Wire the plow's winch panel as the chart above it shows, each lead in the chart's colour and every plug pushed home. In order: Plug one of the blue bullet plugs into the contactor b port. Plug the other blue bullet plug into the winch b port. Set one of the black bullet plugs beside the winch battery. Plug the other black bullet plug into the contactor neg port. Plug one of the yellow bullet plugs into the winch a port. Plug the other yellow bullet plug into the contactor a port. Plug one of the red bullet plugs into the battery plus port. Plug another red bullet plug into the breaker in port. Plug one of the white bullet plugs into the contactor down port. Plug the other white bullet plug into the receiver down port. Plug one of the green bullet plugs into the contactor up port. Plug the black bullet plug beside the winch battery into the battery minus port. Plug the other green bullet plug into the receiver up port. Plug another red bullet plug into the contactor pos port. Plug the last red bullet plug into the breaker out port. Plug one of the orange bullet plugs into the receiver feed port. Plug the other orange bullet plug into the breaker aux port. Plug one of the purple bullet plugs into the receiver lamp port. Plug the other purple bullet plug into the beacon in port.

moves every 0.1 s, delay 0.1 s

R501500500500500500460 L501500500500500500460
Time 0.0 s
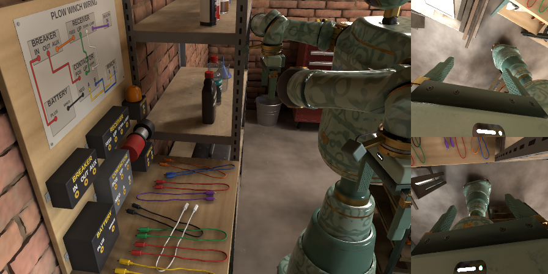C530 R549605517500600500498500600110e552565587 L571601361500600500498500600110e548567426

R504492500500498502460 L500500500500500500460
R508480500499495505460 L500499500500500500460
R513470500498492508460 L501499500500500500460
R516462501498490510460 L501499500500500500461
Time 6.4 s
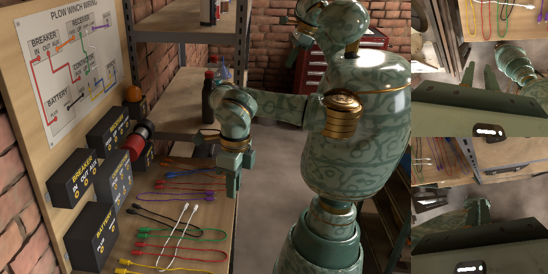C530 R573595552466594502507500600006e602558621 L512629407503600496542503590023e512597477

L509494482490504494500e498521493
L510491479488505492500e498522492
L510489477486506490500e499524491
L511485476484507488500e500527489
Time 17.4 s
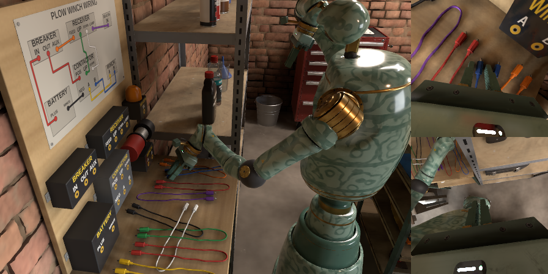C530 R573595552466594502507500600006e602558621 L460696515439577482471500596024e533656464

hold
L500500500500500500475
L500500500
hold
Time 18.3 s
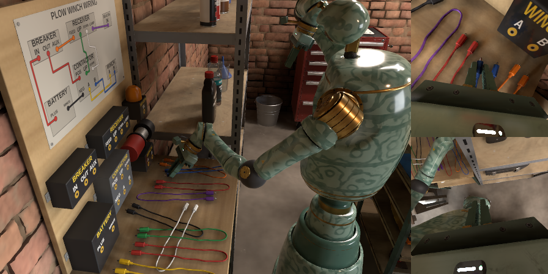C530 R573595552466594502507500600006e602558621 L461691515438577483473500596013e533656462

L487464474500515500500e487493461
L481478462500517500500e488490449
L477491455499517500500e492487444
L476496452500516500500e496483443
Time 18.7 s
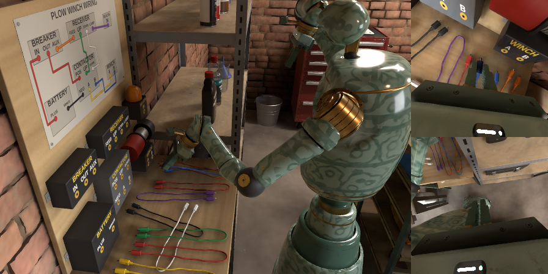C530 R573595552466594502507500600006e602558621 L454678501436577497496500600013e529652442

L476500460500514500500
L473505472500510500500
L471508485500506500500
L474509496
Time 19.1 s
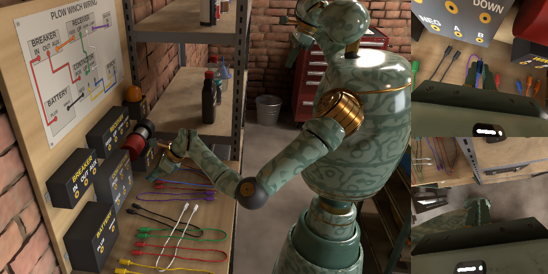C530 R573595552466594502507500600006e602558621 L442679486437577509514500599013e527646430

L482507501
L493503502
hold
hold
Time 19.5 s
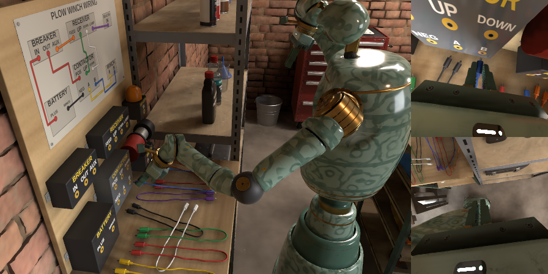C530 R573595552466594502507500600006e602558621 L435682486436577510515500599013e525645433

hold
hold
L495500501
L490500501
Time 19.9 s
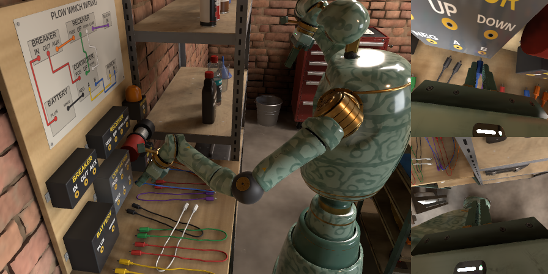C530 R573595552466594502507500600006e602558621 L435682486436577510515500599013e525645434

L490500502
L491499502
L492500501
L490500501
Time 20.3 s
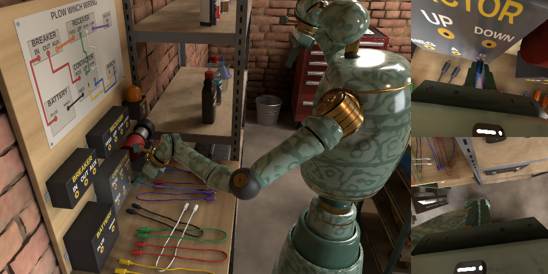C530 R574595552465594502507500600006e602558621 L432682487437577510515500599013e523643437

L487500501
L486500501
L489500501
hold
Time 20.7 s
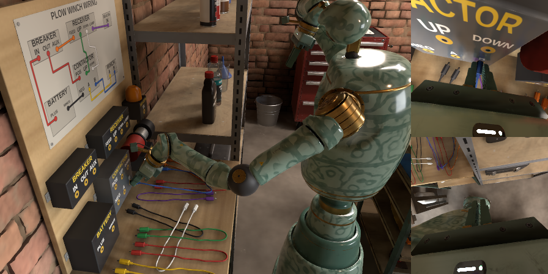C530 R574595552465594502507500600006e602558621 L430682487438578509515500599014e522642439

hold
L495500500
L500500499
L501500500
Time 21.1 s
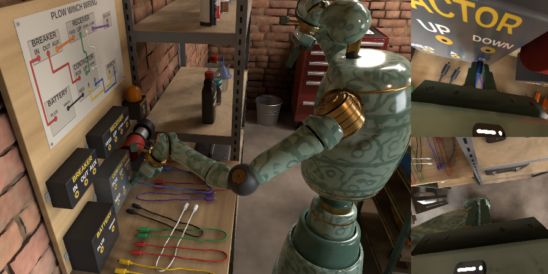C530 R573595552466594502507500600006e602558621 L430682487437577509515500599013e522643438

L501499500501500501510
hold
L500499500500500501500
hold
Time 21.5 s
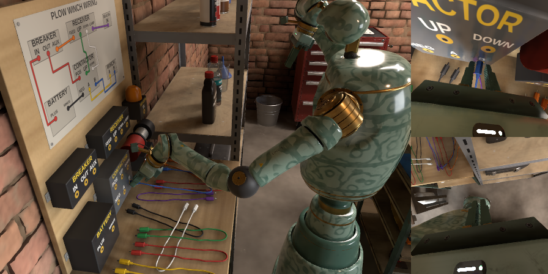C530 R573595552466594502507500600006e602558621 L430682487437577510515499599023e523643438

L502499500
L510493499500500499500
L518486498
L523484503499500499500
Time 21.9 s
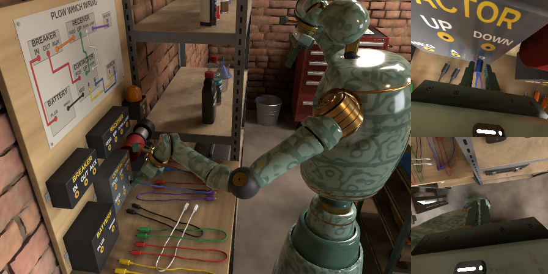C530 R573595552466594502507500600006e602558621 L433680487437577510515500599023e524644435

L525485510
L523489525500499499500
L522493539500498499500e498505523
L520495545500497500500
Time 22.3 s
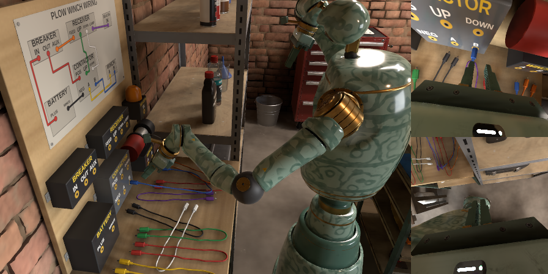C530 R573595552466594502507500600006e602558621 L443675494438578509514500599023e525646438

L519497546500497501500
L519501545500498501500
L519507544500498501500
L516519538500497501500
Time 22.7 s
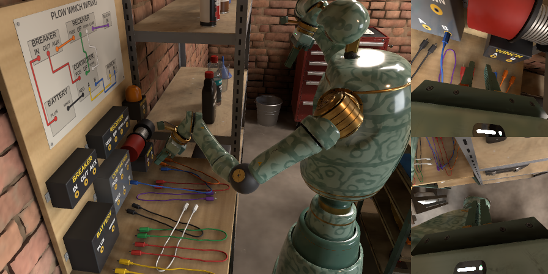C530 R573595552466594502507500600006e602558621 L453675517437577506510500600023e526649454

L512530530
L508530520501499500500e505504514
L505524511501499500500e503502508
L503513505e502502504
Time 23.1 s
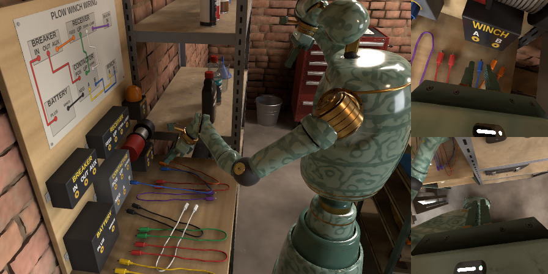C530 R573595552466594502507500600006e602558621 L456686526436577504507500600023e528651462

Le501501501
hold
hold
hold
hold
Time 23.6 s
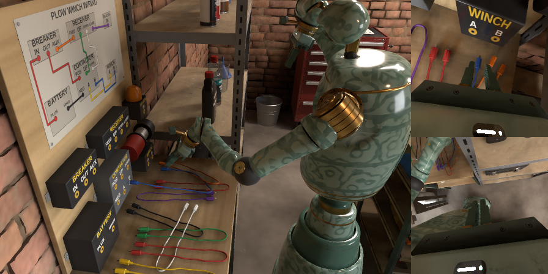C530 R573595552466594502507500600006e602558621 L457688527436577505507500600023e529652462

L493505499
L487510499
L490512500
L496511500500501500500
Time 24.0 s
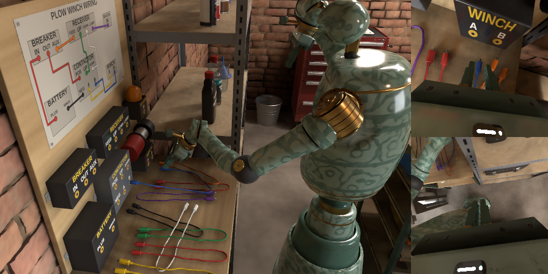C530 R573595552466594502507500600006e602558621 L453692527436577504507500600023e528650464

L499511500
L500510500
L501506500
hold
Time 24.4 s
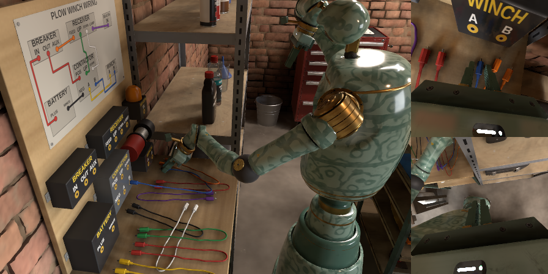C530 R573595552466594502507500600006e602558621 L453696527436577505507500600023e528651464

hold
L500500500500500500476
hold
hold
hold
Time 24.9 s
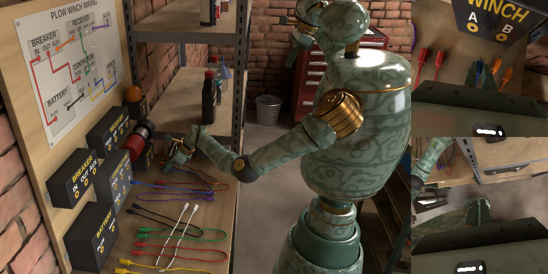C530 R573595552466594502507500600006e602558621 L453696527436577505508500600013e528651464

L501498499
L503490500
L505480501
L509473506500503500500
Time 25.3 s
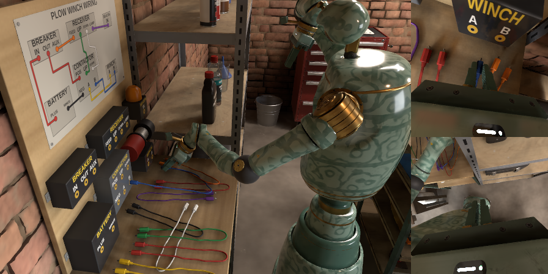C530 R573595552466594502507500600006e602558621 L454692527436577505508500600013e528651463

L510470510500505500500e496496498
L499480511500504501500
L487491509500503500500
L482501506500502500500
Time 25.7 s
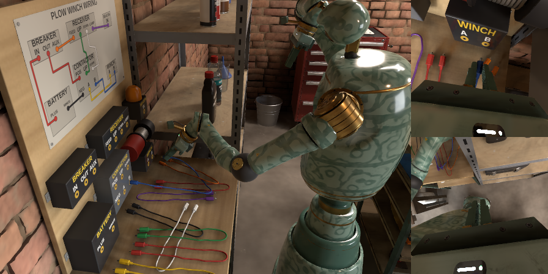C530 R573595552466594502507500600006e602558621 L452684532437577509514500599013e526648465

L484505504
L491504502
hold
L500499499
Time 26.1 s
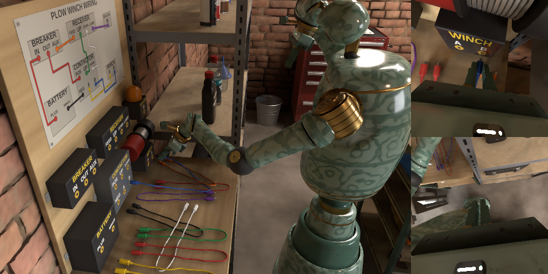C530 R573595552466594502507500600006e602558621 L449685533436576510515500599013e525645467

hold
hold
hold
L495500501
L490500502
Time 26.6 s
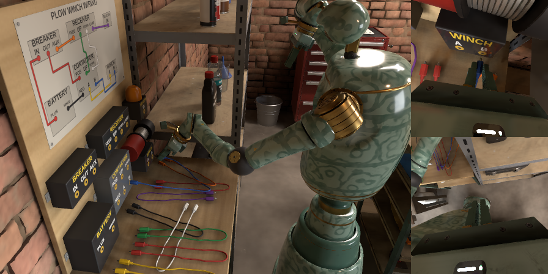C530 R573595552466594502507500600006e602558621 L449685532436576510515500599013e524645468

L490499502
L492499501
L492499501
L490499501
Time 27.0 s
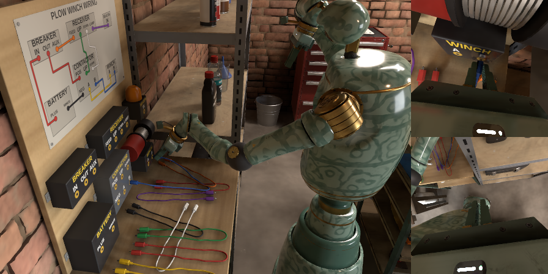C530 R573595552465594502507500600006e602558621 L445685533437577509515500599014e523642471

L489499501
L489499501
L488499501
hold
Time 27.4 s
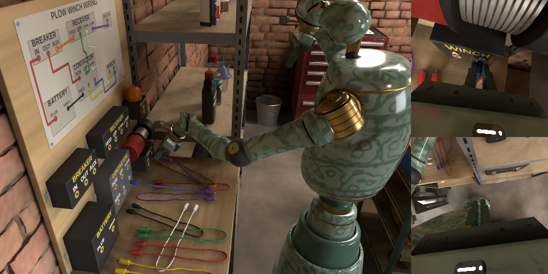C530 R574595552465594502507500600006e602558621 L444685533438578509515500599013e523640473

hold
hold
L495499500
L500499499
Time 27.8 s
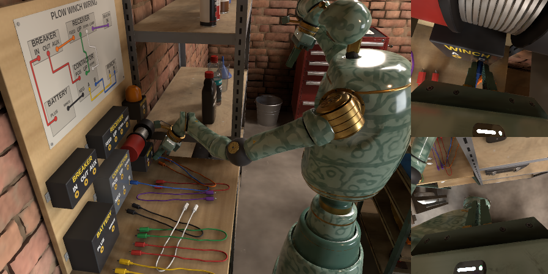C530 R574595552465594502507500600006e602558621 L444685533438578509515500599013e523641472

L501499500
L500499500500500501510
L500499500
hold
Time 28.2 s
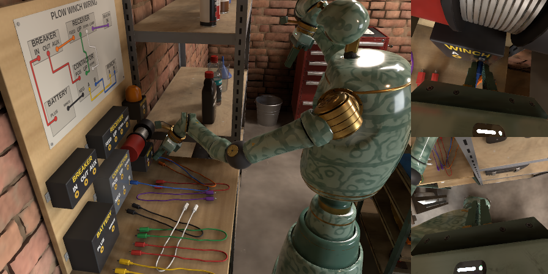C530 R573595552466594502507500600006e602558621 L444685533437577509515500599023e523642471

hold
L502498499
L510492498
L518486496500500499500
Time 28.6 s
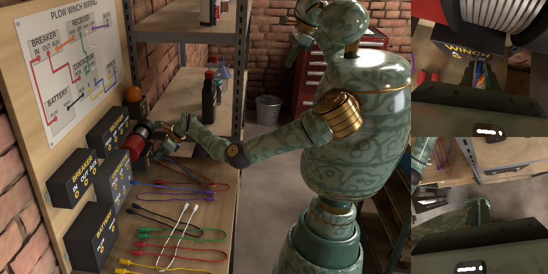C530 R573595552466594502507500600006e602558621 L445685533437577509515500599023e524643470

L520483488e501509479
L517483478500501499500
L507489465499503499500
L497493454500505500500
